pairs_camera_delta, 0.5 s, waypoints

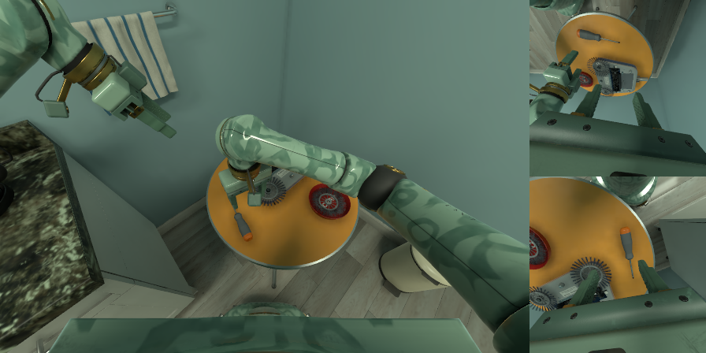R -44 58 481, -2 60 80, -88 38 -30, 70. L -218 -117 389, 40 38 83, -47 -69 54, 56. Base. Head 0 52. Camera 1334, 0 -61 -79

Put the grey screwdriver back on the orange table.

R: position x=+6 y=-3 z=-9 rotation rx=-0.6 ry=+0.3 rz=-0.1 | L: position x=+0 y=+0 z=+0
